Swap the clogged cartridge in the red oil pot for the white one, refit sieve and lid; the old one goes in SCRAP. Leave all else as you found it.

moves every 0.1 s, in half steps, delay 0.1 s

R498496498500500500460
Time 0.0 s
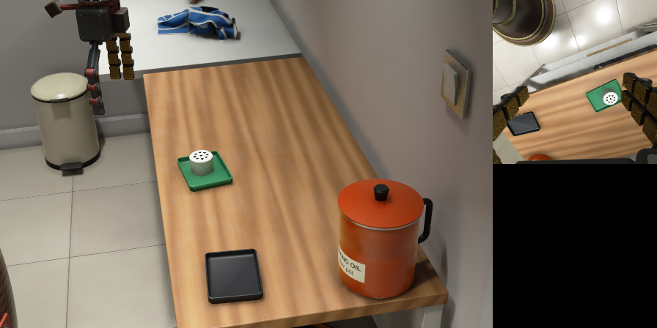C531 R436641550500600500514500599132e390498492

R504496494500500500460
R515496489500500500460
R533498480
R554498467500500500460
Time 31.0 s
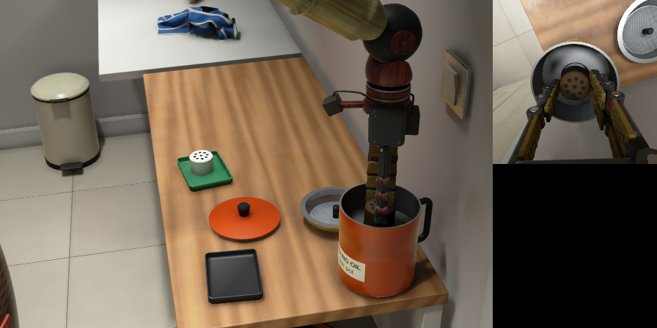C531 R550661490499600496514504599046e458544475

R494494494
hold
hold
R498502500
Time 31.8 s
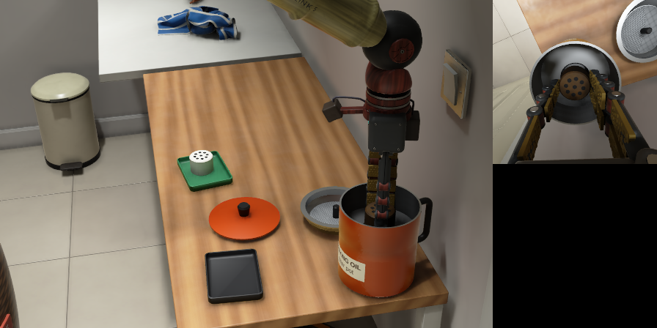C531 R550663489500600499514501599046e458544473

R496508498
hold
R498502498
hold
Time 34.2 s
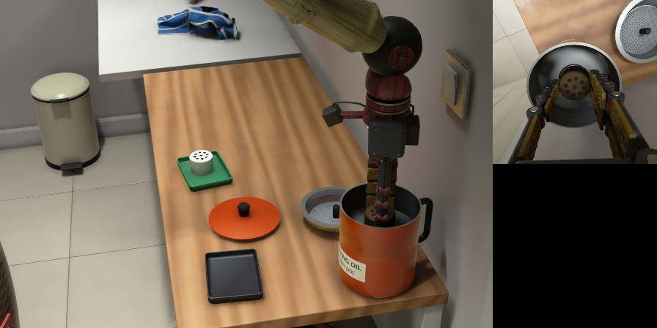C531 R550664489500600503514497599046e458544473

R498494502496500500500
R496494500514500497500
R494494494504500498500
R496492500484500501500
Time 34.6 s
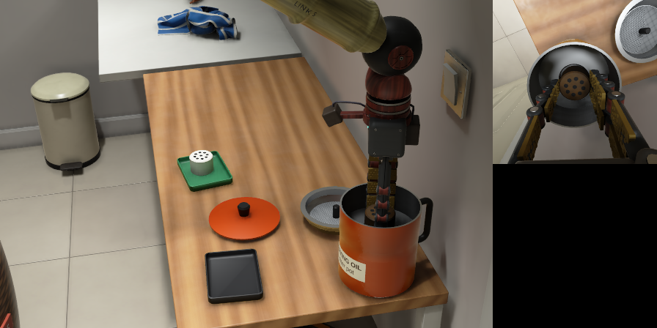C531 R549664489501600503513497599046e458544472

R500494502496500502500
R498496498516500499500
R496494494506500498500
R496490500484500501500
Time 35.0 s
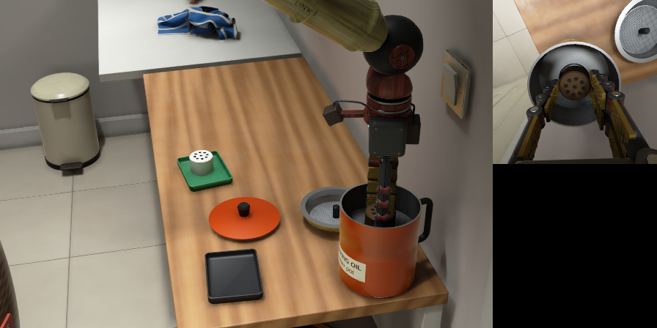C531 R550663489500600503513497599046e458544472

R498492504494500500500
R498496498516500499500
R498494492506500500500
R498490498484500501500
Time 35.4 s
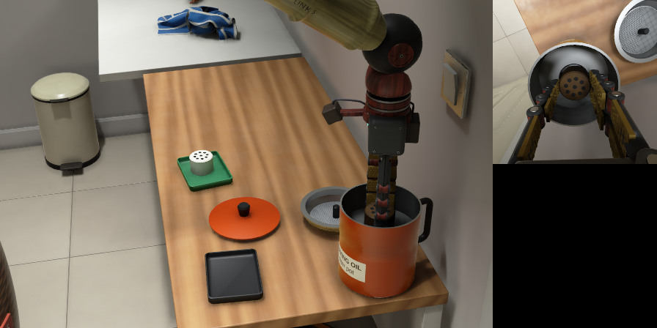C531 R550663489500600503513497599046e458544472

R496494504494500500500
R496494500516500497500
R498492494506500500500
R498490498484500503500
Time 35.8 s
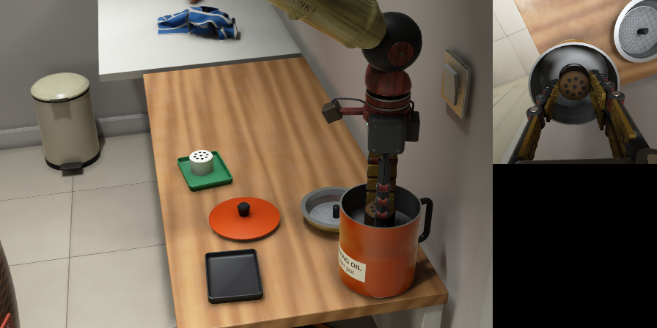C531 R550662489501600503513497599046e457543472

R498494506486500501500
R498496502504500498500
R496494494
hold
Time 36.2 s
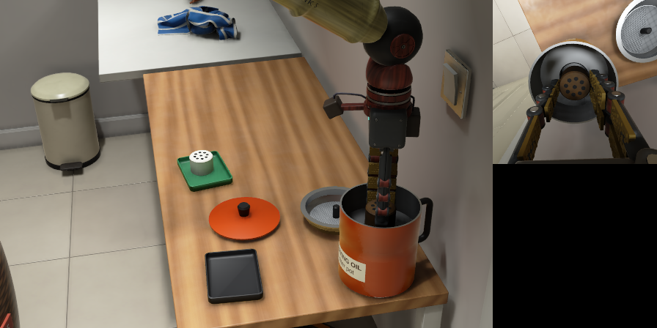C531 R550662489500600499513501599046e458544474

hold
hold
R498500500
R498504500
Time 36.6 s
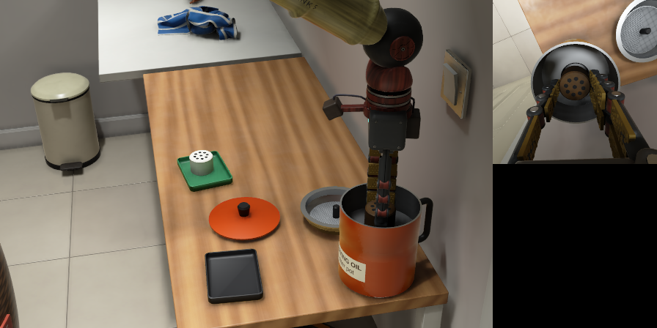C531 R550661489500600499513501599046e457544473

R496508498
R496510498
R496510498
R498508500
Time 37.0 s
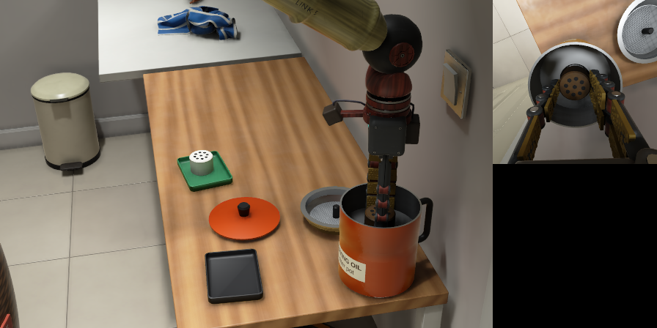C531 R550664489500600499513501599046e458545473

hold
hold
hold
R496498500496500500500
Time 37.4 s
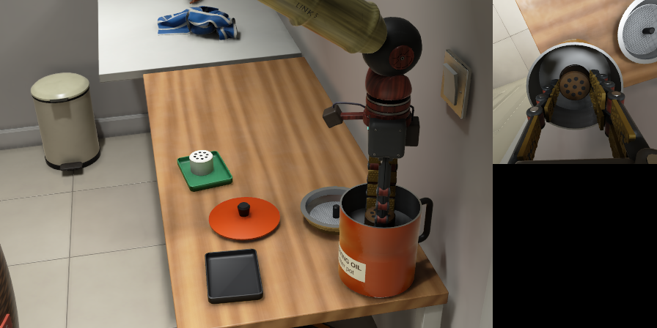C531 R550665489500600499513501599046e458546474

R498496502490500501500
R496494500496500500500
R496492494516500497500
R496490492
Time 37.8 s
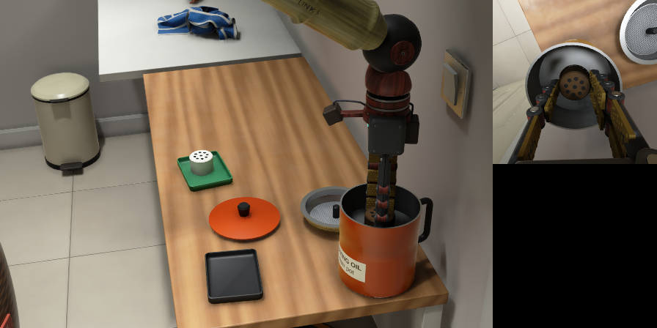C531 R550665490500600497513503599046e458546475

R498488498492500502500
R498488504486500501500
R498492500508500498500
hold
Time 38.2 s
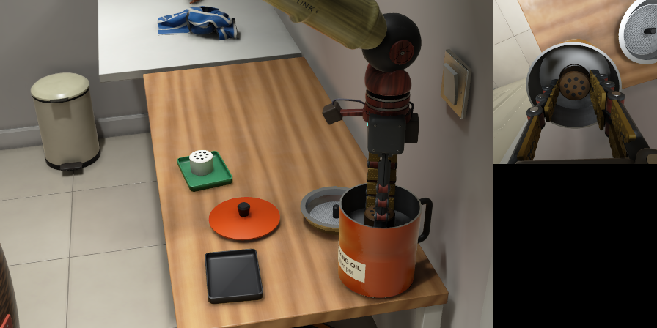C531 R550664490500600497513503599046e458545475

R498494496492500502500
hold
R498494500508500498500
R496494494514500497500
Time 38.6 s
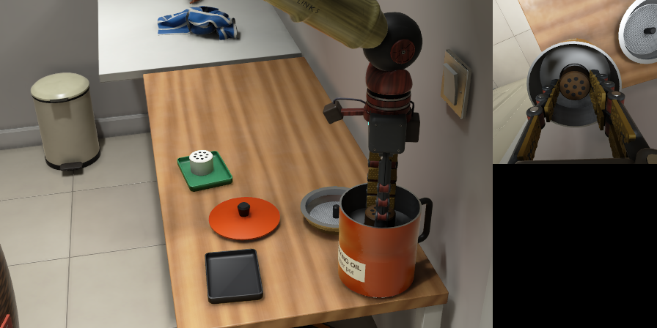C531 R550664490500600497513503599046e458546475

R496492496492502502500
R498492504486500501500
R498496502508500498500
R496494494
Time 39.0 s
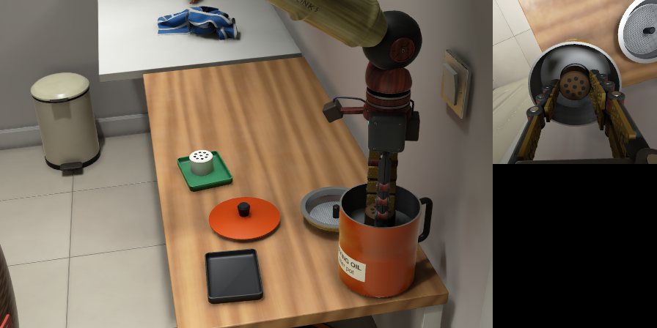C531 R550663490500600497513503599046e458545475

R496492494492500502500
R498490502486500501500
R496496502508500498500
R496494494
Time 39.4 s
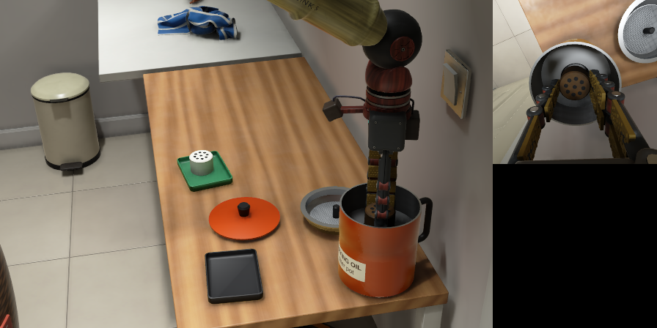C531 R550663490500600497514503599046e458545475

R498492494492500502500
R498492502486500501500
R496496502508500498500
R496494494
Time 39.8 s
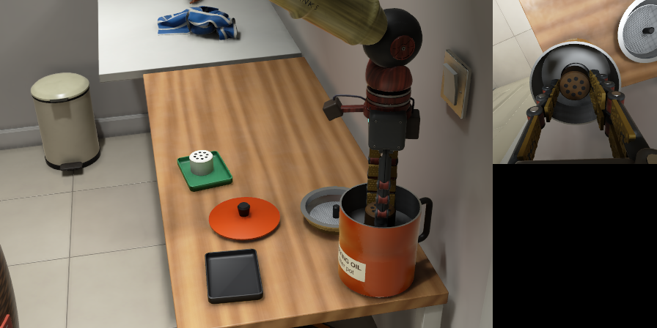C531 R550662490500600498513502599046e458545475

R498490496492500502500
R498492502486500501500
R498496502508500498500
R496494494514500499500
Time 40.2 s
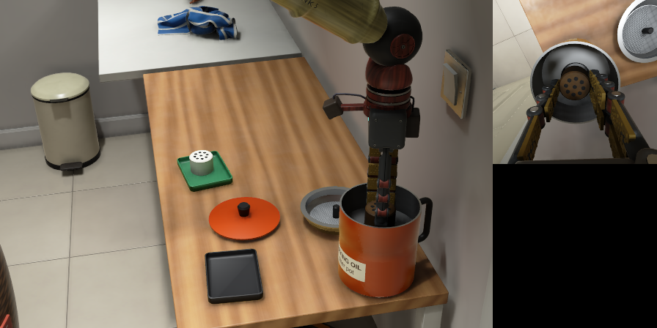C531 R550662490500600498513502599046e458544475

R498492496492500502500
R498494502486500501500
R498496502508500498500
R496492496514500497500
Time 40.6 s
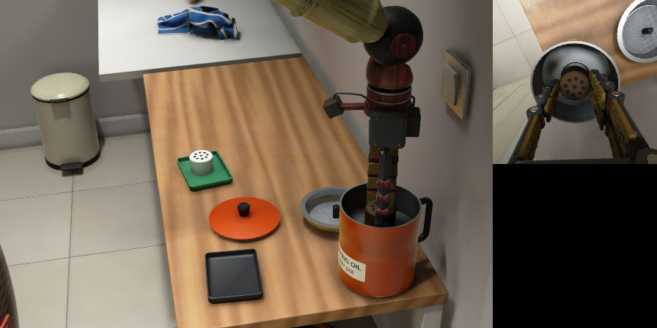C531 R550662490500600498513502599046e458544475

R496490496492500500500
R496492502482500503500
R498496504496500500500
R498496498508500498500
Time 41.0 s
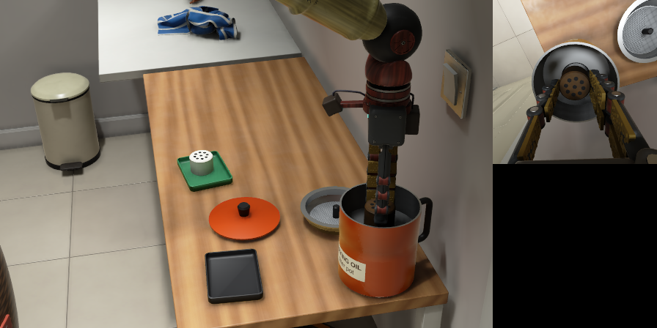C531 R550661490499600495513505599046e458544475

R496492492
hold
R498496500
hold
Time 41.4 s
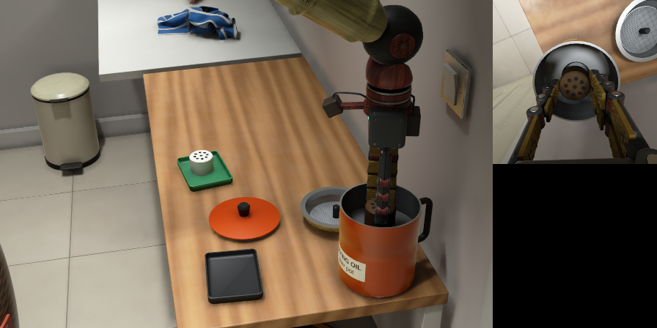C531 R550660489500600500514500599046e457543473

R498498498
R496504498
R496510498
R496514498
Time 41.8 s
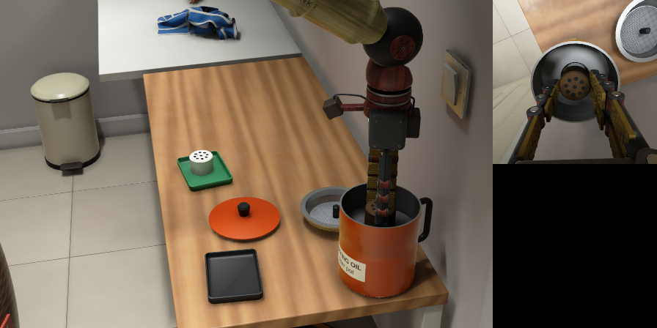C531 R550662489500600499513501599046e457543473

R498512498
R496510498
R496506500
hold
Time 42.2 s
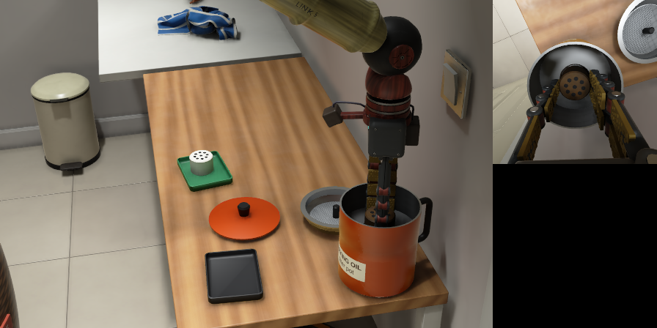C531 R550665489500600499513501599046e458545474

hold
hold
R496500498496500500500
R498496500490500501500
R496494500496500500500
